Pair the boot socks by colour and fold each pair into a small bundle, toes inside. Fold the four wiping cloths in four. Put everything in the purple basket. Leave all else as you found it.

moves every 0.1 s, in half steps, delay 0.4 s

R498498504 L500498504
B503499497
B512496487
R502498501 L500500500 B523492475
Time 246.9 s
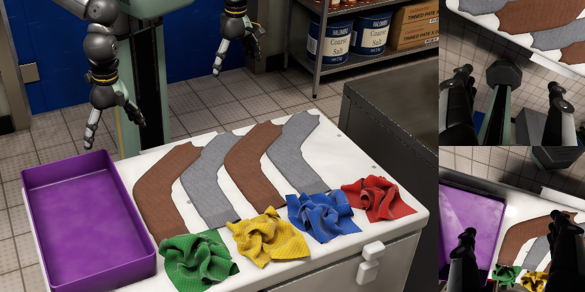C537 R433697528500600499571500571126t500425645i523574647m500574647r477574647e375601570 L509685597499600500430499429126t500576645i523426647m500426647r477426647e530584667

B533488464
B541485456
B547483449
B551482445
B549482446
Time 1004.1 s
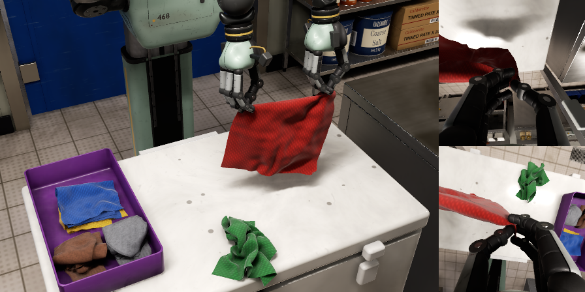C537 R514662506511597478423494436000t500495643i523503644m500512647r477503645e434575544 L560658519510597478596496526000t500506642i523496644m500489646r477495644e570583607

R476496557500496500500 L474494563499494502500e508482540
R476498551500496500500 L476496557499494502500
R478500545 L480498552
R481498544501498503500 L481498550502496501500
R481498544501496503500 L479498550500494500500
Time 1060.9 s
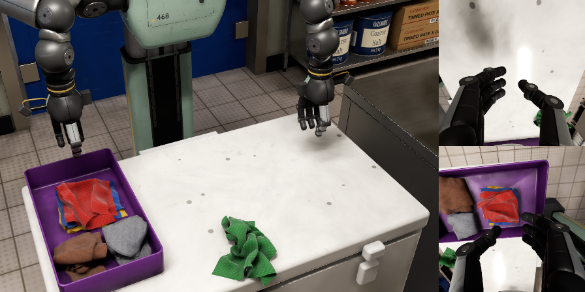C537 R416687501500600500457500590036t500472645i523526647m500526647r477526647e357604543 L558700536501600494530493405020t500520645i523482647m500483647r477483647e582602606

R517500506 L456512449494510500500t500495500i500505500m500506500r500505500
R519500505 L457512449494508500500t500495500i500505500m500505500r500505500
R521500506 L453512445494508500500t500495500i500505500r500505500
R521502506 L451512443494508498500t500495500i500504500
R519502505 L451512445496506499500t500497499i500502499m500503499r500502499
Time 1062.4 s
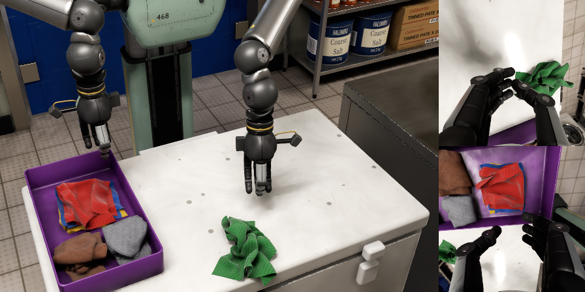C537 R431690503500600500457500590036t500472645i523526647m500526647r477526647e368599536 L521711490501598480506480402000t500508645i523496646m500494647r477497646e543616572

R519504505 L499516491
R521504506 L501516492m500503499
R521504506 L500518494
R521504506 L500520496
R521506506 L501520498t500498499
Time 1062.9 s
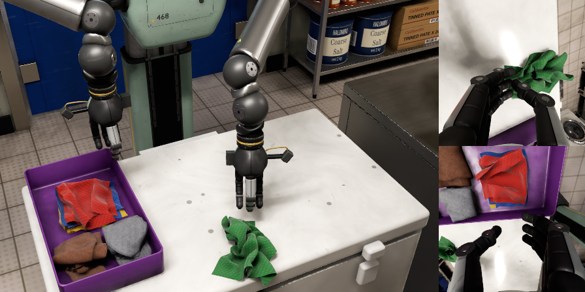C537 R437691504500600500457500590036t500472645i523526647m500526647r477526647e374597534 L516716482500597477501477403000t500508645i523496646m500494647r477497646e534623569

R519504505 L500518500
R511502504 L501512503m500506498
Lt500493497i500502499m500508497r500502499
R501498503 Lt500489495i500504498m500510496r500504498
hold
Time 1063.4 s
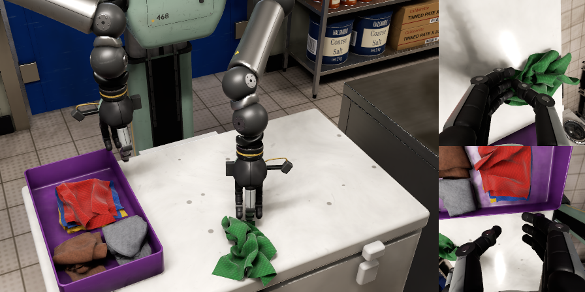C537 R442693504500600500457500590036t500472645i523526647m500526647r477526647e377597532 L516721479500597477501477403000t500508645i523496646m500493648r477497646e531627568

Li500503499
Lm500510496
L503498503
R501496503 L505498504
L504498506
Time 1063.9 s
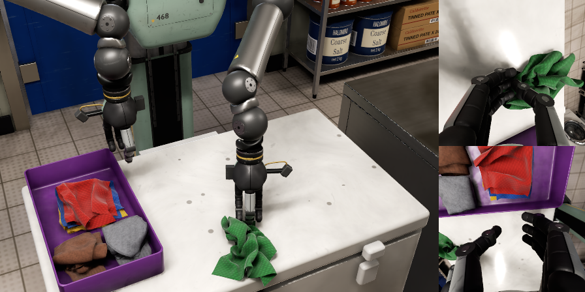C537 R444693504500600500457500590036t500472645i523526647m500526647r477526647e378597531 L516723479500597477501477403000t500506644i523499644m500494648r477500644e531628567

hold
hold
hold
L500502504
L500506506
L502508507
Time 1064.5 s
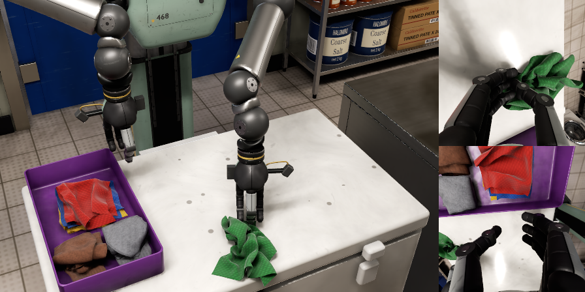C537 R444693504500600500457500590036t500472645i523526647m500526647r477526647e379597531 L517723479500597476501476403000t500506644i523500644m500493648r477501644e532628568

L502508507
hold
hold
L500498504
hold
hold
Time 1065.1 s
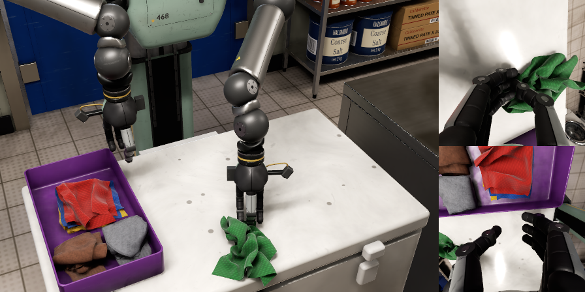C537 R444693504500600500457500590036t500472645i523526647m500526647r477526647e379597531 L517725480500597477501477403000t500506644i523500644m500493648r477501644e532629567

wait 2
L500500504
L500502504
L500504504
L500504504
L500504504
L501504503
hold
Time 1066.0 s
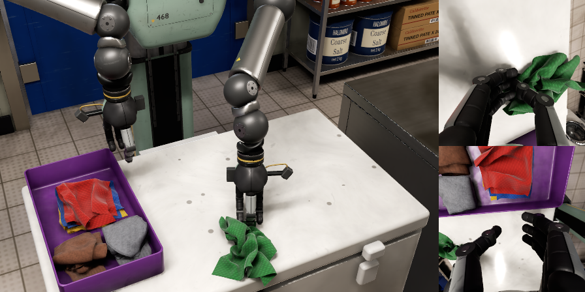C537 R444693504500600500457500590036t500472645i523526647m500526647r477526647e379597531 L517725480500597477501477403000t500506644i523500644m500493648r477501644e532629567

L502502505
L504504512
L505504521
L507502526
L508502529
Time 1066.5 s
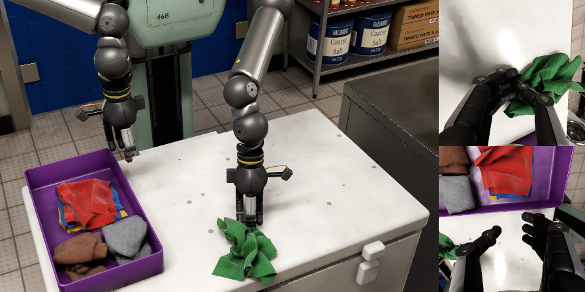C537 R444693505500600500457500590036t500472645i523526647m500526647r477526647e379597531 L517726480501597476501476403000t500506644i523500644m500494648r477501644e532630567

L508502529
L508504529
L510504530
L509504531
L509504531
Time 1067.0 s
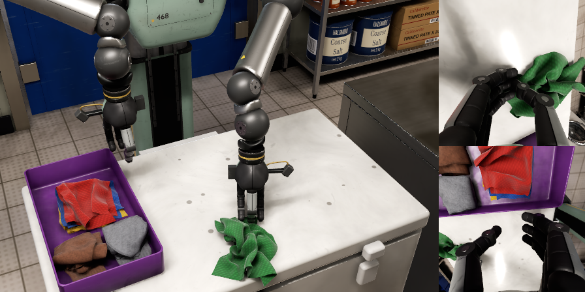C537 R444693504500600500457500590036t500472645i523526647m500526647r477526647e379597531 L518726484500597476501476403000t500506644i523500644m500494647r477501644e538627569

L510504534
L510504534
L510504534
L510504536
L510502536
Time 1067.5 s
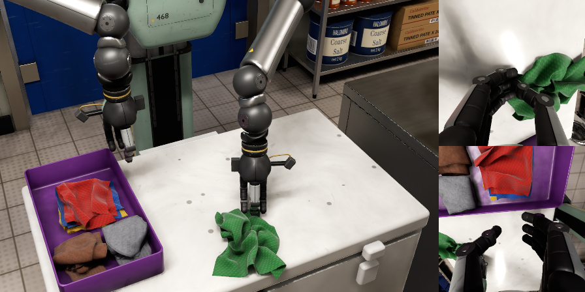C537 R444693504500600500457500590036t500472645i523526647m500526647r477526647e379597531 L520726491500597476501476403000t500506644i523500644m500494647r477501644e546624571

L511504538
L512504537
L511502538
L513504539
L511504538
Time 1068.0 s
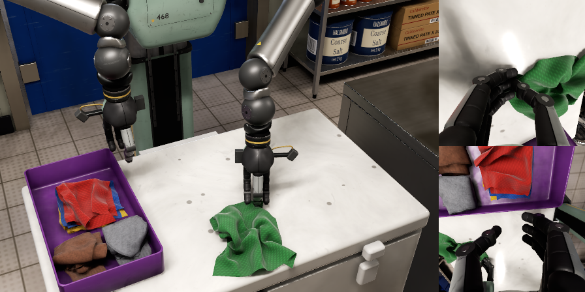C537 R444693504500600500457500590036t500472645i523526647m500526647r477526647e379597531 L522726499500597476501476403000t500506644i523500644m500494647r477501644e553622575

L513504539
L513504539
L513504539
L512504541
L512504541
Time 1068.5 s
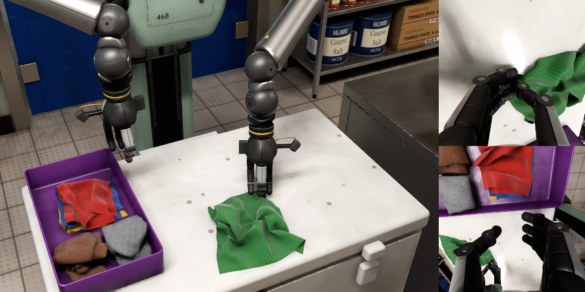C537 R444693504500600500457500590036t500472645i523526647m500526647r477526647e378597531 L525726509500597476501476403000t500506644i523500644m500494647r477501644e562619580

L512504541
L512504541
L514504542
L514504542
L512504541
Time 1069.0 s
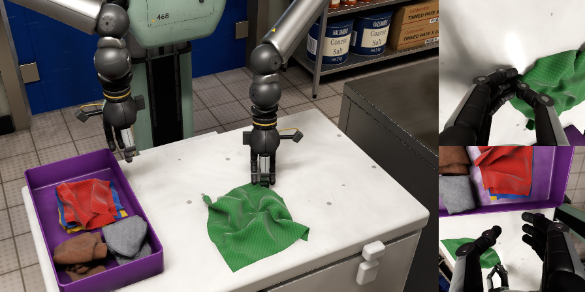C537 R444693504500600500457500590036t500472645i523526647m500526647r477526647e378597531 L527726517500597476501476403000t500506644i523500644m500494647r477501644e568618584

L512504541
L513504539
L512504541
L512504541
L512504541
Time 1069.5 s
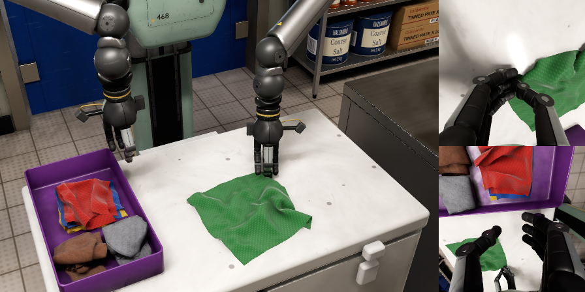C537 R444693504500600500457500590036t500472645i523526647m500526647r477526647e378597531 L529726527500597476501476403000t500506644i523500644m500494647r477501644e574617589

L513504539
L511504538
L511504538
L512504537
L510504536
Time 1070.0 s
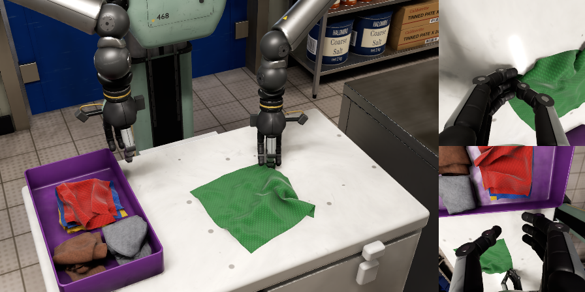C537 R444693504500600500457500590036t500472645i523526647m500526647r477526647e379597531 L532726537500597476501476403000t500506644i523500644m500494647r477501644e580616596

L510504536
L510504536
L510504536
L510504534
L511504532
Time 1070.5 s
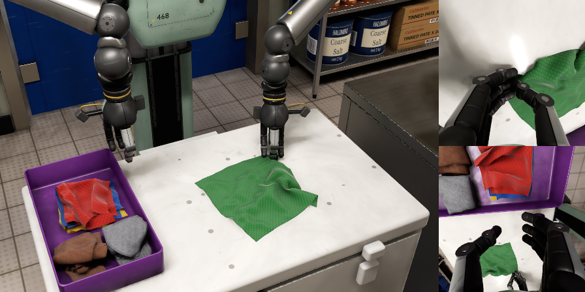C537 R444693504500600500457500590036t500472645i523526647m500526647r477526647e379597531 L535726545500597476501476403000t500506644i523500644m500494647r477501644e584616600

L509504531
L509504531
L507504531
L507504531
L508504529
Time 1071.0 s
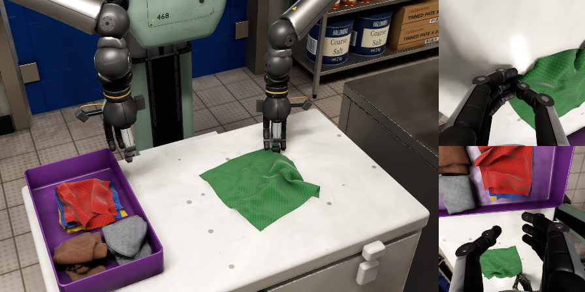C537 R444693504500600500457500590036t500472645i523526647m500526647r477526647e379597531 L537726554500597476501476403000t500506644i523500644m500494647r477501644e589616606

L509504527
L510502525
L506502524
L504504517
R499498502
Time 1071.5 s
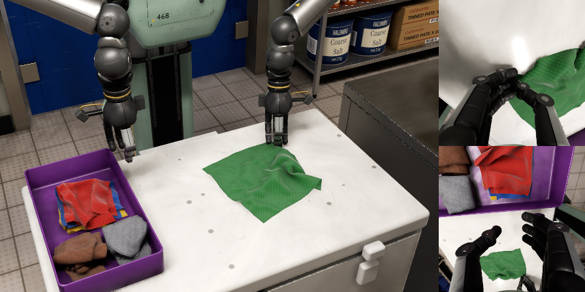C537 R444693504500600500457500590036t500472645i523526647m500526647r477526647e379597531 L539726560500597476501476403000t500506644i523500644m500494647r477501644e591616610

hold
hold
R506500502 L500498504
R512500502 L500494504e503508503
R518500505 L499490502e506512507
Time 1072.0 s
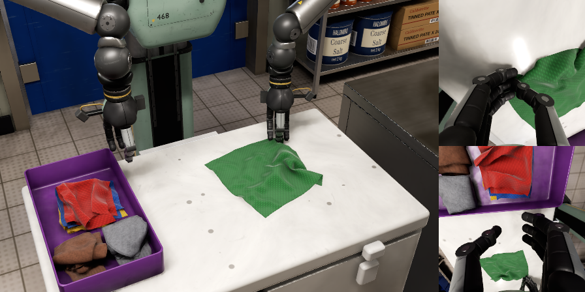C537 R444693504500600500457500590036t500472645i523526647m500526647r477526647e379597531 L540726564500597476501476403000t500506644i523500644m500494647r477501644e593616614

R519502505 L499486502e506510507
R522504504 L499486502t500492496
R526504506 L499486502m500510496
R529506507500498500500 L500486500502496501500t500499498i500493501m500503497r500494501
R534506507 L501484498504490501500t500512501i500482503m500490499r500482503
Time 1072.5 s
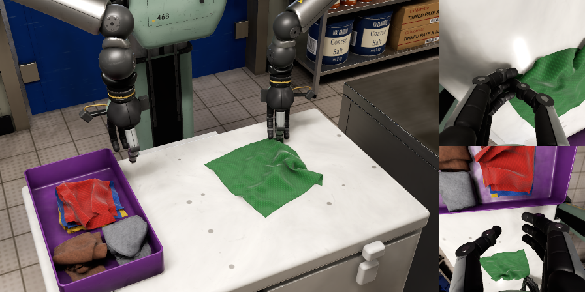C537 R447693505500600500457500590036t500472645i523526647m500526647r477526647e380597531 L540725564500597476501476403000t500505644i523500644m500493648r477501644e594618615

R539510509500498500500 L503482493506486502500t500521501i500478502m500482499r500479502
R546512509500496500500e552496488 L505482487507484503500t500520501i500481501m500485499r500481501
R555516513 L506480483507484503500i500487500m500488499r500486500
R559518514500498500500 L508480479507484503500m500494500
R563520514500496500500 L509480476507484503500
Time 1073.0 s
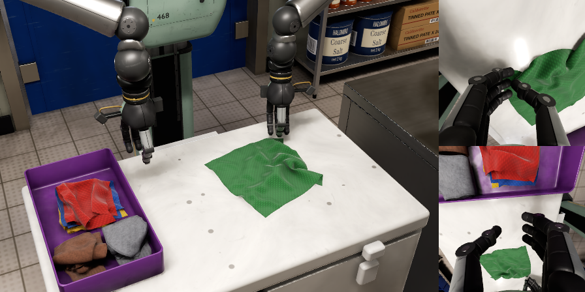C537 R455695506500600500456500590036t500472645i523526647m500526647r477526647e388597528 L540721564501598478506478403003t500510644i523491646m500489647r477491646e594616615

R563522514498496499500 L507482475507482503500
R563522514498496499500 L507484475507482503500t500501500
R561522515 L507486475507484503500
R557520513500496500500 L509490478506484500500
R553520512e558512499 L507494477506484500500
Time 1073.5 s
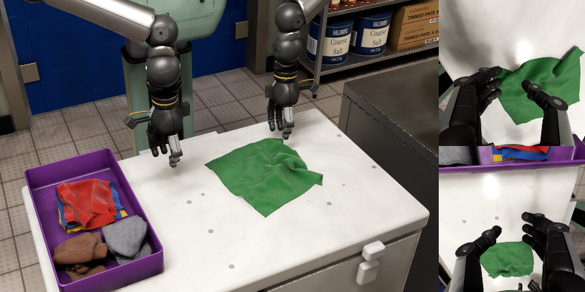C537 R470700508499600501453499588036t500472645i523526647m500526647r477526647e403597524 L542716558500599486521486403035t500527645i523474646m500475647r477474646e592613613

R551522511e558514501 L507498477506488502500
R550520511501498498500e556518500 L506502479506490502500
R553522512 L507504477506490500500
R551522511500498500500 L507506477504490500500
R549524512502498501500 L505510476504490500500
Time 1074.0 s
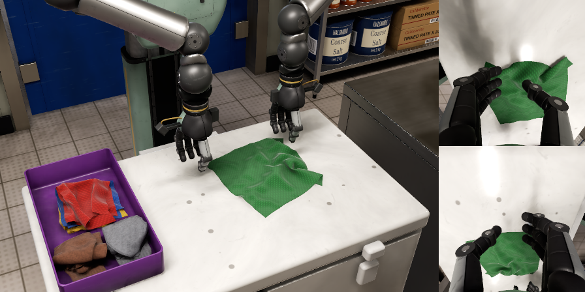C537 R487707512499600500451499587036t500472645i523526647m500526647r477526647e419601522 L545714551500600492536493407035t500527645i523474646m500474647r477474646e588612608

R545522511502498501500 L506510479506490500500
R539522509 L505510481506490502500
R531520508500498500500 L504510484504490501500
R519520505 L502510490504490500500
R509518504500498500500 L500510496504492500500
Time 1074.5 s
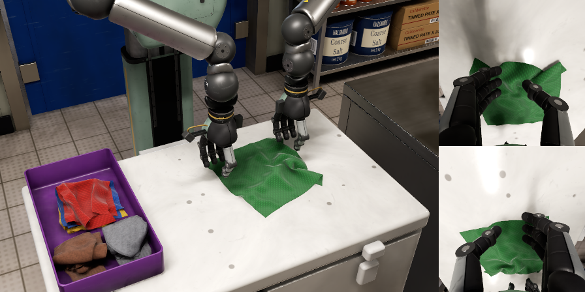C537 R502714514498600502449498586036t500472645i523526647m500526647r477526647e437607523 L547716544500600499545499411035t500527645i523474646m500474647r477474646e584614601

R503518503 L499512497
R499516502 L497514501
R497516501 L497514501
R497516501 L499516502e495508492
R497516501 L499516502e493506491
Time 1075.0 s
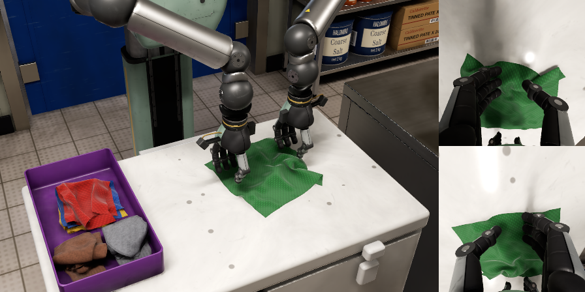C537 R508719515498600502448497585036t500472645i523526647m500526647r477526647e443611524 L548719541499600503552503415035t500527645i523474646m500474647r477474646e582616598

R497514501 L499516502
L497510501
hold
R499498502
hold
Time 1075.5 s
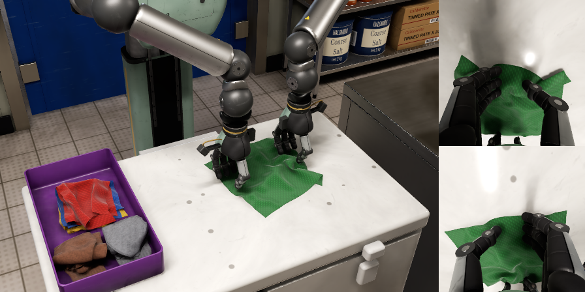C537 R507724515498600502448497585036t500472645i523526647m500526647r477526647e444614524 L548724541499600503552503414035t500527645i523474646m500474647r477474646e582618597

hold
hold
R496500500 L497498501
L496498500
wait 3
R500500500 L500500506
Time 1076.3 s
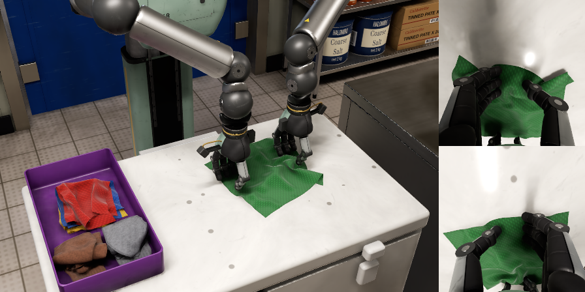C537 R507725515498600502448497585036t500472645i523526647m500526647r477526647e444615524 L548725541499600503552503414035t500527645i523474646m500474647r477474646e582619596

R503500499501500498500 L500500511
R504500500 L501500513
R503500499 L502500511
R500500500
L499498504
hold
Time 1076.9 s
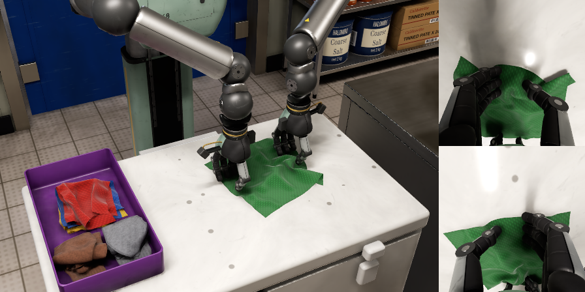C537 R508725515499600502448497585036t500472645i523526647m500526647r477526647e444615524 L548725542499600503552503414035t500527645i523474646m500474647r477474646e582619597

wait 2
R499500502
R499502502 L499500502
R497504501 L499502502
R497504501 L497504501
R497504501 L497504501
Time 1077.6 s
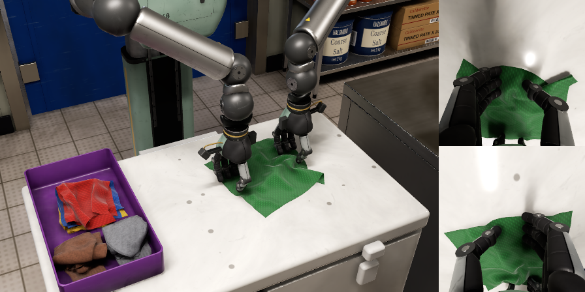C537 R508725515499600502448497585036t500472645i523526647m500526647r477526647e444616524 L548725543499600503552503414035t500527645i523474646m500474647r477474646e583619598

R499504502 L497504501
L499504502
R497504503
Rt500501500i500498500m500498500r500498500 Lt500499500i500501500m500502500r500501500
R497506501t500503499m500498499 Lm500501500
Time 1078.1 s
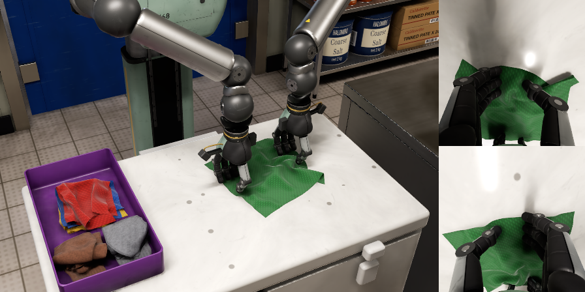C537 R508726514499600502448497585036t500473645i523526647m500526647r477526647e445616524 L548726543499600503552503414035t500527645i523474646m500474647r477474646e583620597

Rt500501500m500498500 Lt500495499i500503500m500503499r500502500
R497504503t500502500 L499504504t500490498i500505499m500505499r500504499
Rt500505499i500497499m500497499r500497499 Lt500490497i500505499m500506498r500505499
Rt500509498i500495499m500495499r500495499 L497502503t500492498i500504499m500505499r500505499
Rt500509498m500495499 Lt500495499i500503500m500504500r500504500
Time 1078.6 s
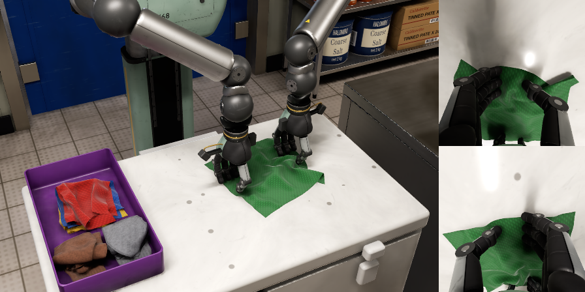C537 R509726514499600502448498585034t500473644i523524647m500525647r477525647e445617524 L548726543499600502552502414034t500527644i523474646m500475647r477474646e583620597

Rt500508498i500496499m500495499r500495499 L497502501t500496500i500503500m500503500r500503500
R497502503t500505499i500496499r500496499 Lt500499500
Rt500502501i500498500m500498500 L499502502t500501501
R499502502t500499501r500499500 Lt500502502i500500501m500500501r500500501
R499504502t500497502m500500501r500500501 Lt500503502i500499501m500499501
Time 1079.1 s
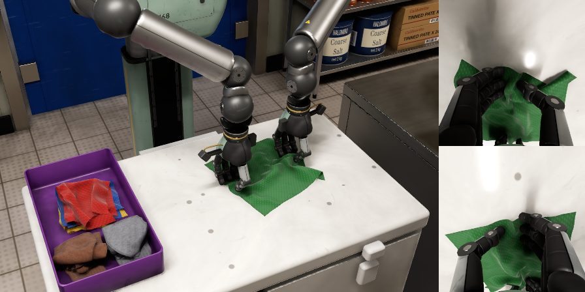C537 R509727514499600502448498585022t500480643i523520646m500521646r477520646e445617524 L548727543499600502552503414018t500517642i523480645m500481645r477480645e583620597

Lt500504502r500499501
Rt500496502 L500504500t500503502m500500501r500500501
Rt500496502
Rt500496502i500501501m500501501r500502501 Lt500504502m500499501r500499501
Rr500501501 Li500500501r500500501
Rt500499501i500500501m500500501r500499500 L499504502
Rt500503500i500497499m500498500r500497499 Lt500504502i500501500r500501500
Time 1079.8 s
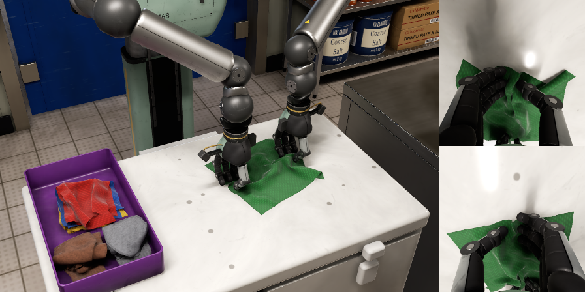C537 R508727515499600502448498585015t500484642i523517646m500517646r477517646e445617524 L548727543499600502552503414016t500516643i523481646m500483646r477481646e583620597

R498504499t500505499i500496499m500497499r500496499 Lt500505502r500501500
Rt500505499i500496499m500496499r500496499 L500502500t500502502i500502500m500501500r500502500
Rt500505499i500496499r500496499 Lt500500501i500501500r500501500
Rt500504499m500497499 Lt500496499i500503499m500504499r500503499
Rm500498500 Lt500492497i500506498m500506498r500505498
R499502504t500500501i500499500r500499501 Li500505499r500505499
R499504504t500497502i500500501m500500501r500500501 Lt500496499r500503500
